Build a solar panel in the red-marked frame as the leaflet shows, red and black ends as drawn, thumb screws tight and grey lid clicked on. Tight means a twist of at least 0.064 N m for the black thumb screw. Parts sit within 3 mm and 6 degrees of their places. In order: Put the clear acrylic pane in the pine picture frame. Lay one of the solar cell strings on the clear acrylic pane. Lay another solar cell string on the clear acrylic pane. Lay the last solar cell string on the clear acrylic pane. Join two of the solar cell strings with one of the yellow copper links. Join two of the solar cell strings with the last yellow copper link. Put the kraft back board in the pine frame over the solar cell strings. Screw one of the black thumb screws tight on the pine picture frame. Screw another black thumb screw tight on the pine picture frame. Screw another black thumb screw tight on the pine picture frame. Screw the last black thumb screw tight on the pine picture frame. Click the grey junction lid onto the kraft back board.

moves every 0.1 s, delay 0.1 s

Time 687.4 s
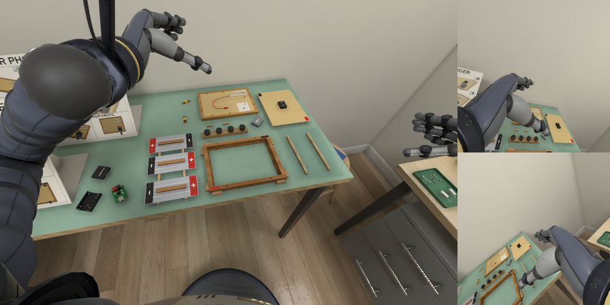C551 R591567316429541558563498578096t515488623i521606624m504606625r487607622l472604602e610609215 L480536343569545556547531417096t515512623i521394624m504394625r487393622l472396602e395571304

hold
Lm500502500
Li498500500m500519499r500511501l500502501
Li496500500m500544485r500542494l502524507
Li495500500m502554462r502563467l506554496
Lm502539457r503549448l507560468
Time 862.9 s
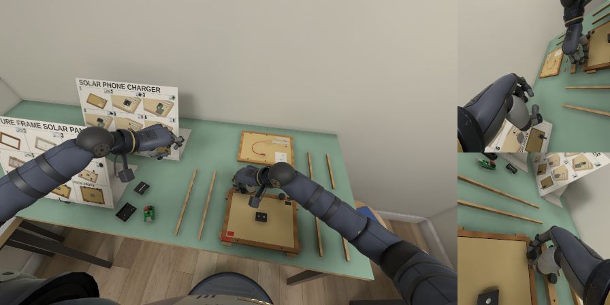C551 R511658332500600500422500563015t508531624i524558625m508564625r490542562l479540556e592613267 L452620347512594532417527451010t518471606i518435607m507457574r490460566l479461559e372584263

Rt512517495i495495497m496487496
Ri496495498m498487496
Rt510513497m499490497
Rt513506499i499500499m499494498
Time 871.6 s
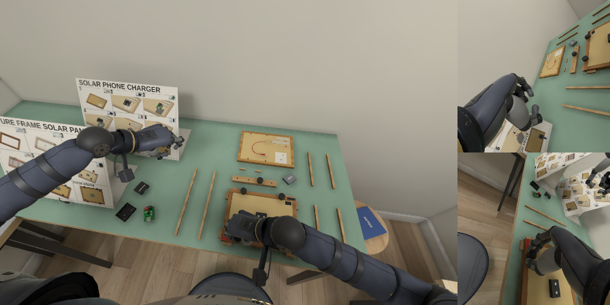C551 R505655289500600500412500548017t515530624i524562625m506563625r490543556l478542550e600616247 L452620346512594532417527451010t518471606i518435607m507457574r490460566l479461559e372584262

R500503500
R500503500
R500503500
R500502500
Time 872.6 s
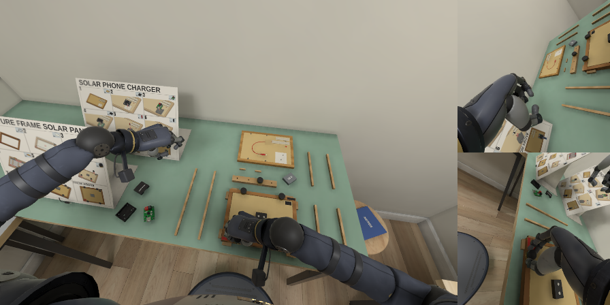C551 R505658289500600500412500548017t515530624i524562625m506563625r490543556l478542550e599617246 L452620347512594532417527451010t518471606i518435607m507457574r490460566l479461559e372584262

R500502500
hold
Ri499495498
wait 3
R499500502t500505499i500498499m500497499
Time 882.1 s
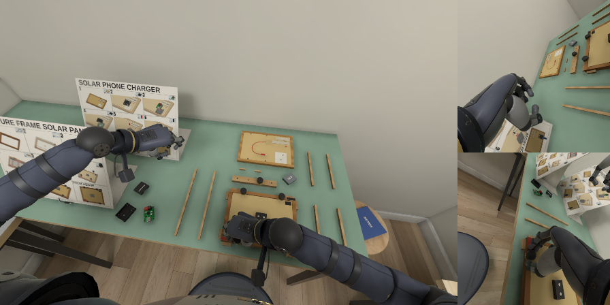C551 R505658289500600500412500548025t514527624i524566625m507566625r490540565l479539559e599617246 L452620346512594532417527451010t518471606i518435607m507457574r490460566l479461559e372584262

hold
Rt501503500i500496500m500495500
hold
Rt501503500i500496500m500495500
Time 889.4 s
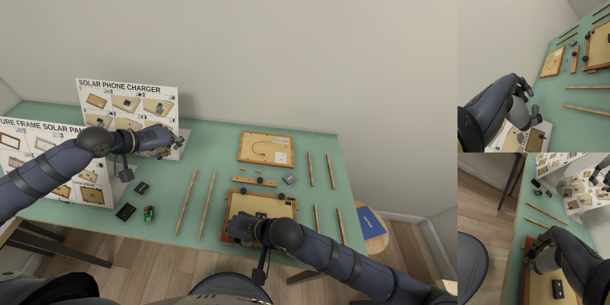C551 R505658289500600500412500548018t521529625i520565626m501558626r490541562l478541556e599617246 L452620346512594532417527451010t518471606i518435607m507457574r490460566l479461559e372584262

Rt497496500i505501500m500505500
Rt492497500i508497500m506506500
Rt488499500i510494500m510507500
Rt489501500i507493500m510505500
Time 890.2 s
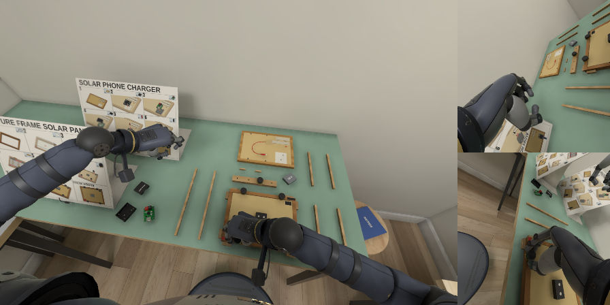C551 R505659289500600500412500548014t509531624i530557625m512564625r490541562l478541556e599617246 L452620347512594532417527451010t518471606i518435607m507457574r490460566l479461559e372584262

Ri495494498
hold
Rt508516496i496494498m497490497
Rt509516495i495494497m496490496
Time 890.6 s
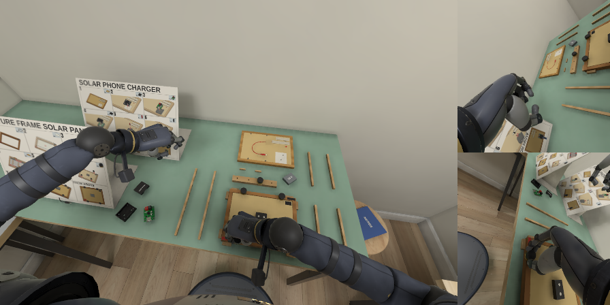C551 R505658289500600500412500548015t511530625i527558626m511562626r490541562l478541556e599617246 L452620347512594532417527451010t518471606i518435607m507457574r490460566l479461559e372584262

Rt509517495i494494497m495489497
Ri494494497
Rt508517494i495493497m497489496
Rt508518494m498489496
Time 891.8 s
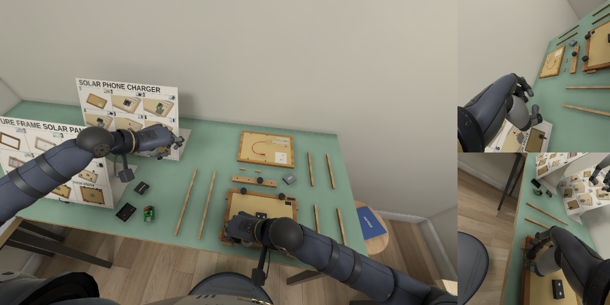C551 R505659290500600500412500548024t513525625i529563626m506566626r490541562l478541556e599617246 L452620347512594532417527451010t518471606i518435607m507457574r490460566l479461559e372584262

Rt499510498i498492498m503495498
Rt505517497i494491498m499490498
Rt506518497i493491498m498489498
Rt509514497i495494498m498490497
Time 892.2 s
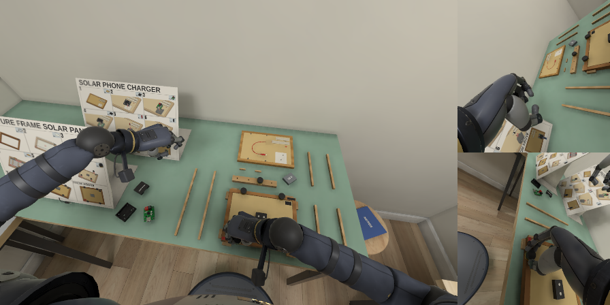C551 R505658289500600500412500548013t508531624i529556626m511563625r490541562l478541556e599617246 L452620347512594532417527451010t518471606i518435607m507457574r490460566l479461559e372584262

Rm497490497
Rt509515496i496494498
Rt510515495i495495497m496490496
Ri494495497m495489496
Rt511516495i494495497
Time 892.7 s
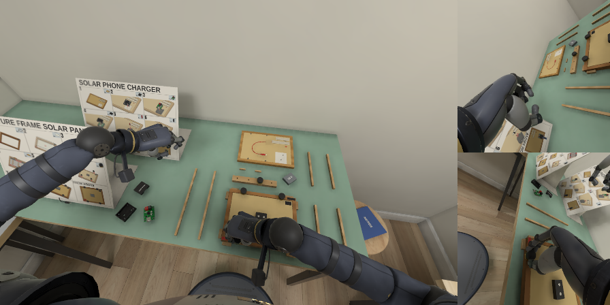C551 R505658289500600500412500548014t509531624i527558626m510563626r490541562l478541556e599617246 L452620347512594532417527451010t518471606i518435607m507457574r490460566l479461559e372584262

Ri495494497m496488496
Rt511517495i495494497
Ri496494498m498488496
Rt509511497i498495498m499493498
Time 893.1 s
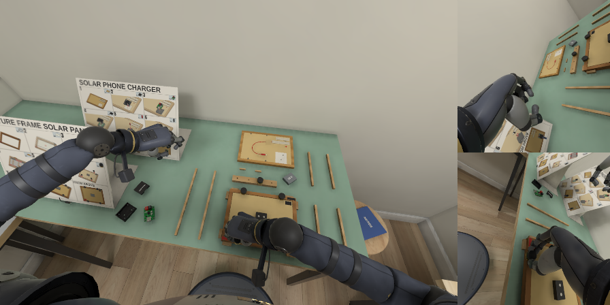C551 R505658289500600500412500548015t509531624i521561625m504561626r490541562l478541556e599617246 L452620347512594532417527451010t518471606i518435607m507457574r490460566l479461559e372584263

Rt509502499i501500499m497500500
Rt510496500i501504500m496504501
Rt509496500i501503500
Rt502497500i503501500m500505500
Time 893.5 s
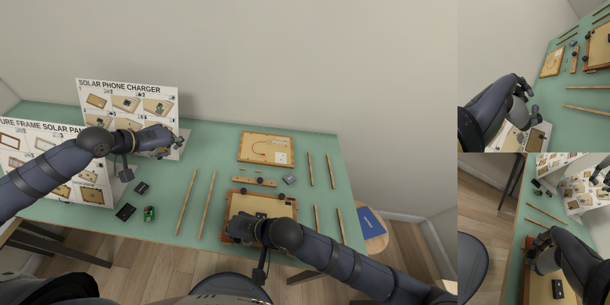C551 R505659290500600500412500548018t517529624i520565625m500558625r490541562l478541556e599617246 L452620346512594532417527451010t518471606i518435607m507457574r490460566l479461559e371584262

Rt497498500i505499500m503504500
Rt495498500i505498500m504504500
Rt501500500i499500500m499500500
Rt499500500i498502500m501502500r500500501l500500501
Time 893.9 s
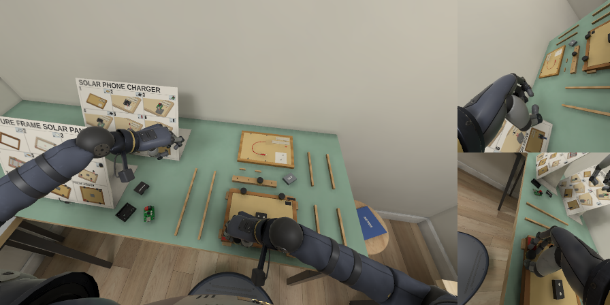C551 R505659289500600500412500548024t518526624i525565625m502564626r490541562l478541556e599617246 L452620346512594532417527451010t518471606i518435607m507457574r490460566l479461559e372584262

Rt498500500i499503500m504504500r500500502l500498503
hold
R500497500t498497500i500504500m503505500r500500502l501499502
R500491500
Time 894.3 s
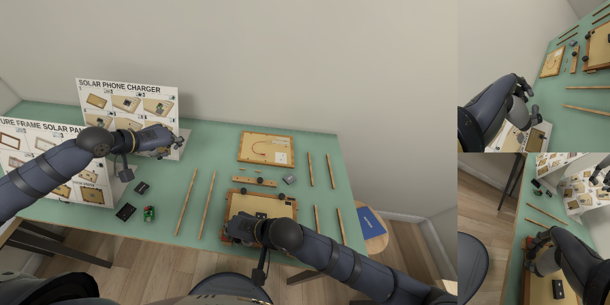C551 R505658289500600500412500548027t516526624i524568625m505568626r490541564l478539558e599617246 L452620347512594532417527451010t518471606i518435607m507457574r490460566l479461559e372584262

R502485503502500501500r500499501
R505482510505501502500r500499501
R510482519509502504500
R514484528513503506500
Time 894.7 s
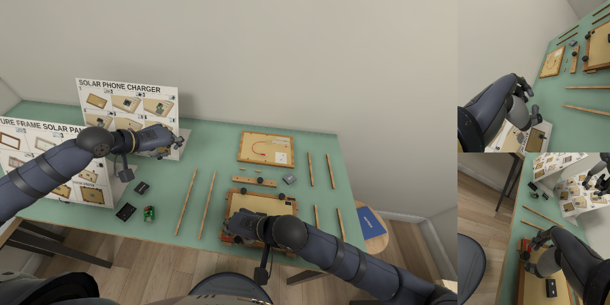C551 R506653292498600504413497549033t515523624i524571625m506571626r490541565l479539559e601616247 L452620347512594532417527451010t518471606i518435607m507457574r490460566l479461559e372584262

R518486535516503508500
R520487538516504508500
R521489542512504506500
R521493547506504503500
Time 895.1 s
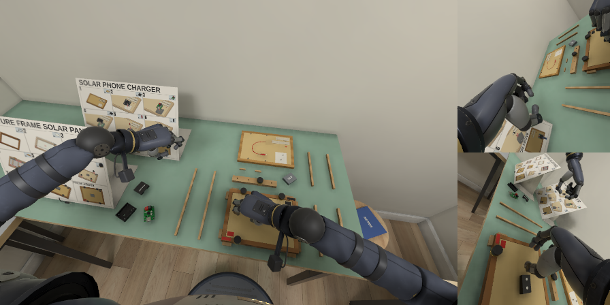C551 R513646307489596525417477550033t515523624i524571625m506571626r490540566l479539559e608611244 L452620347512594532417527451010t518471606i518435607m507457574r490460566l479461559e371584262

R521498550498505500500
R519503549491505497500
R517505546486504495500
R516507542483504494500
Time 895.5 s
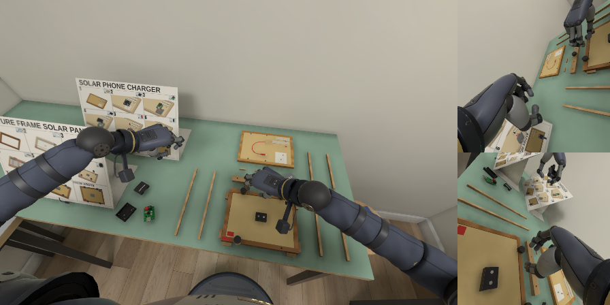C551 R522645330491597522420479557033t515523624i523571625m506571626r490540566l479539559e609604260 L452620346512594532417527451010t518471606i518435607m507457574r490460566l479461559e371584262

R513507536485503494500
R510508527488502495500
R507509516492501497500
R503510507
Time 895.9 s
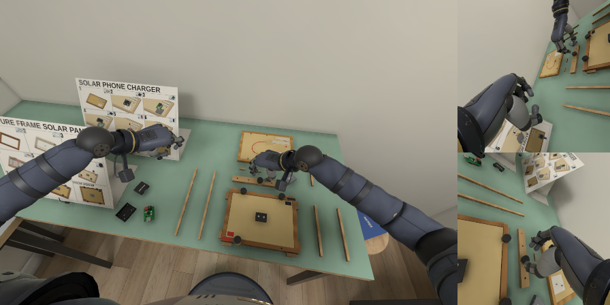C551 R527649342499600503422497562033t515523624i523571625m506571626r490540566l479539559e604601271 L452620346512594532417527451010t518471606i518435607m507457574r490460566l479461559e372584262

R501508501
R501505499
hold
R500500500
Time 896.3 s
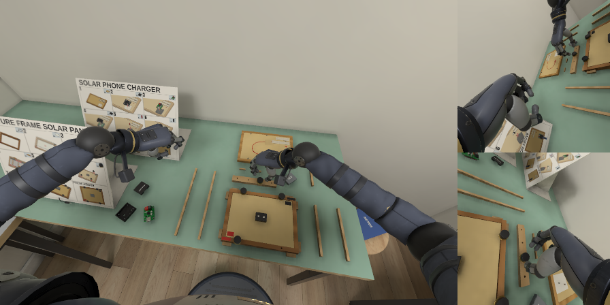C551 R528652344500600500422500562033t515523624i523571625m506571626r490540566l479539559e602602273 L452620347512594532417527451010t518471606i518435607m507457574r490460566l479461559e371584262

hold
hold
R499506500500501499500
R499513501
R499515501
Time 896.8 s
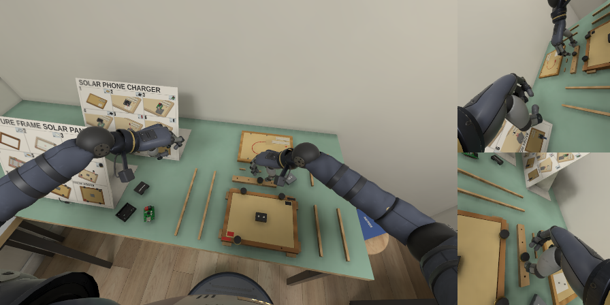C551 R528653344500600500422500563033t515523624i523571625m506571626r490540566l479539559e602602272 L452620347512594532417527451010t518471606i518435607m507457574r490460566l479461559e371584262

R499513500
R500510499
R500507499
R500503500
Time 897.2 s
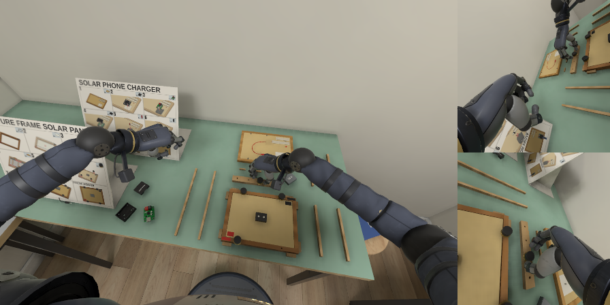C551 R528659344500600500422500563033t515523624i523571625m506571626r490540566l479539559e601604272 L452620346512594532417527451010t518471606i518435607m507457574r490460566l479461559e372584262

hold
hold
hold
Rt500504500i500495500m500494500
hold
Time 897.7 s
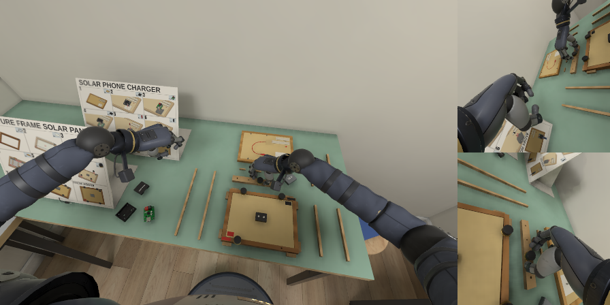C551 R528659344501600500423500563033t515523624i523571625m506571626r490540566l479539559e600604272 L452620346512594532417527451010t518471606i518435607m507457574r490460566l479461559e372584262

Rt500504500i500495500m500494500
Rt500504500i500495500m500494500
Rt500499500i500495500m500494500
Ri500494500m500494500
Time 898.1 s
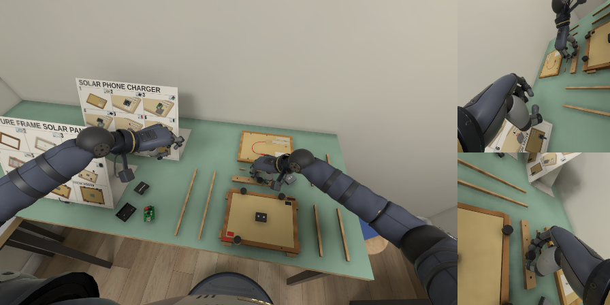C551 R528659344501600500423500563021t515527624i524564626m506562626r490540566l479539559e600604272 L452620347512594532417527451010t518471606i518435607m507457574r490460566l479461559e371584262

Ri500494500m500499499
Ri500494500
Rt500503500i500499499m500497499
Rt501510498i499497498m500494498r500500499l500500499
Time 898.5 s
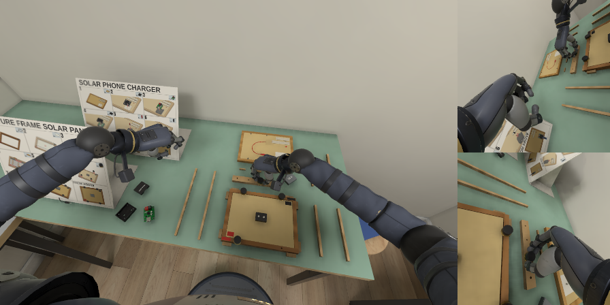C551 R528659345500600500423500563020t515524624i524558626m506560625r490540566l479539559e600604272 L452620346512594532417527451010t518471606i518435607m507457574r490460566l479461559e372584262

Rt501516496i499494497m500492497r500500497l500500497
Rt501512497i499495498m500494498
Rr500500497l501500497
Rr500500497
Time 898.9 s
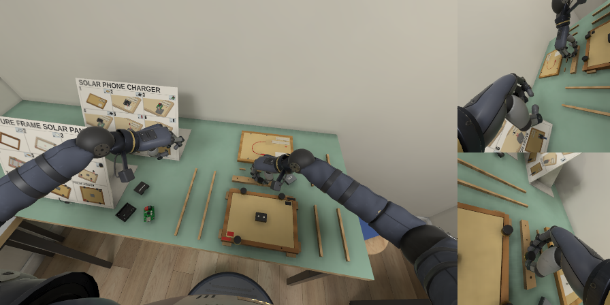C551 R528659344501600500423500563017t515526624i524558625m507558625r490540563l479539557e600604272 L452620346512594532417527451010t518471606i518435607m507457574r490460566l479461559e372584262

Rl501501498
Rr500500497l500500498
hold
Rr499501497l500500498
hold
R500496500
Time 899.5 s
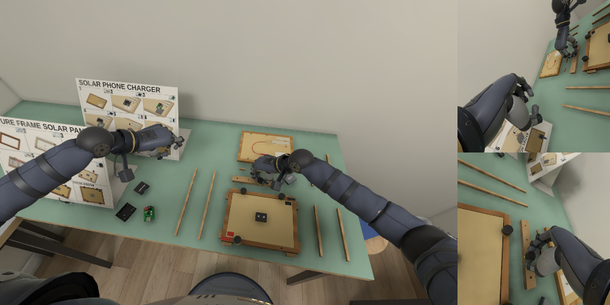C551 R528659344501600500423500563017t515526624i524559625m507558625r490540558l479539553e600604272 L452620346512594532417527451010t518471606i518435607m507457574r490460566l479461559e372584262

R500490500r500501499l500501499
R501485495500498500500
R503483487499496500500
R504485476500492500500t502511498m499493497r500501499l500501499
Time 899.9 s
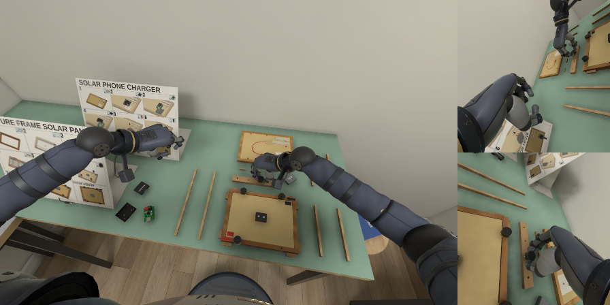C551 R528655343501600500421500562017t515526624i524559625m507558625r490542557l478540552e603602271 L452620346512594532417527451010t518471606i518435607m507457574r490460566l479461559e372584262

R506490463500487500500
R508495455499485500500r500501499
R508496453499484500500t501514497i499494499m500493497
R508496453500484501500t501515496i499493498
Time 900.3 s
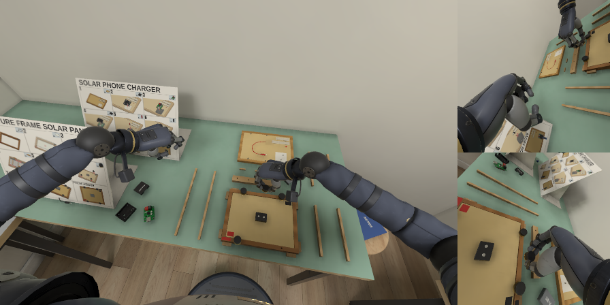C551 R531651329501600500413501548017t516526624i524559625m506558625r490542556l478541551e610599265 L452620347512594532417527451010t518471606i518435607m507457574r490460566l479461559e372584262

R508496453500484501500t501516495m500492496e523484479
R508496453499484500500
R508496453499484500500
R508496453499484500500
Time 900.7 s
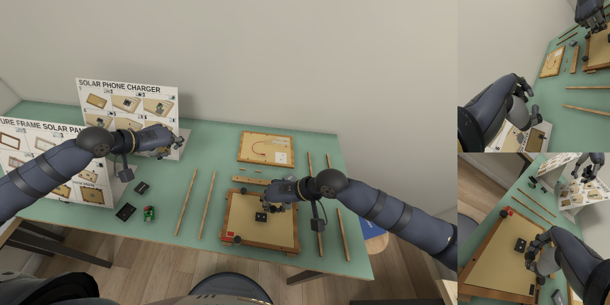C551 R534649309500600501404500526016t516527624i524558625m507558625r490543556l478541551e620593256 L452620347512594532417527451010t518471606i518435607m507457574r490460566l479461559e371584262

R508496453499484500500
R507498459500486500500
R505503469500490500500
R503507482499494500500t501513497i498495498m499493497
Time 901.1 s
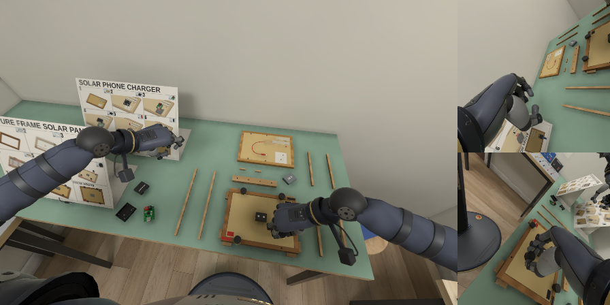C551 R538647289500600501400500504016t516527624i524558625m507558625r490543556l478541551e626586248 L452620347512594532417527451010t518471606i518435607m507457574r490460566l479461559e371584262

R501509493499497500500t500510498i499496499m499494498
R500508499
Rm500494497
Ri499495498
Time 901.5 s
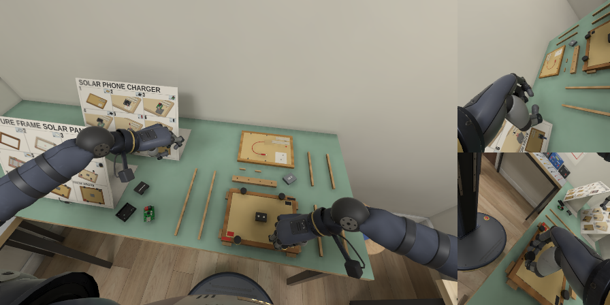C551 R538651284500600500400500498017t516526624i524559626m506558626r490543556l478541551e627586245 L452620346512594532417527451010t518471606i518435607m507457574r490460566l479461559e371584262

hold
hold
hold
R501505499
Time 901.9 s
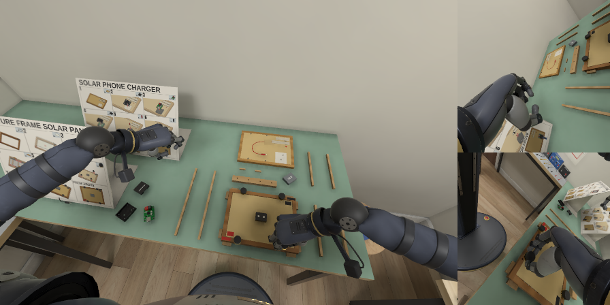C551 R538651285500600500400500498017t515526624i524558625m507558625r490543556l478541551e627586246 L452620347512594532417527451010t518471606i518435607m507457574r490460566l479461559e371584262

R501509499
R500509499
R500507499
R500506500
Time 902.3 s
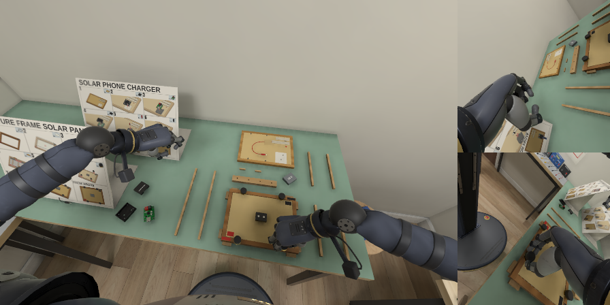C551 R539654284500600500400500498017t515526624i524558625m507558625r490543556l478541551e627587245 L452620347512594532417527451010t518471606i518435607m507457574r490460566l479461559e371584262

R500504500
R500503500t501512497i499497499
R500503500
R500503500
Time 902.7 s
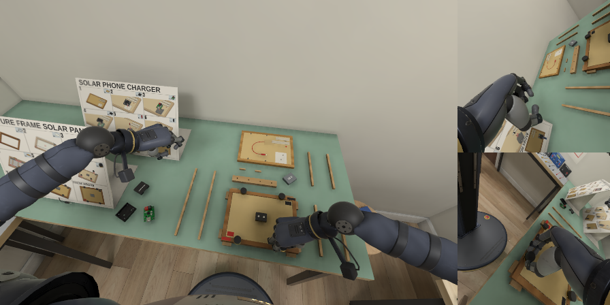C551 R539656284500600500400500498017t515526624i524558625m507558625r490543556l478541551e626588245 L452620346512594532417527451010t518471606i518435607m507457574r490460566l479461559e371584262

R500503500
R500502500
R500501500
hold
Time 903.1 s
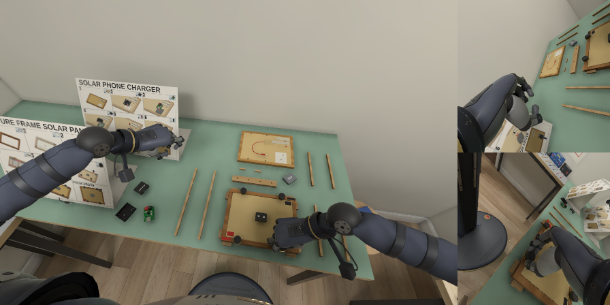C551 R539657284500600500400500498017t515526624i524559625m507558625r490543556l478541551e626589245 L452620347512594532417527451010t518471606i518435607m507457574r490460566l479461559e371584262

hold
R500502500
R500503500
hold
hold
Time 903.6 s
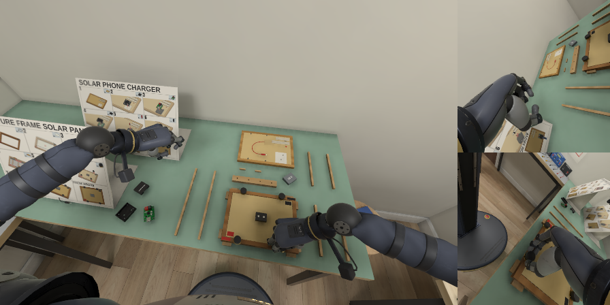C551 R539658284500600500400500498017t516526624i524559625m507558625r490543556l478541551e626589245 L452620347512594532417527451010t518471606i518435607m507457574r490460566l479461559e371584262

R500501499t501509498m499495498
R500502499t500503499i500499499m500498499
R498502499t500499500i500501500m500501500
R496502498t500498500i500503500m500502500
R496501495t500498500i500504500m500504500
R495500493t500499500
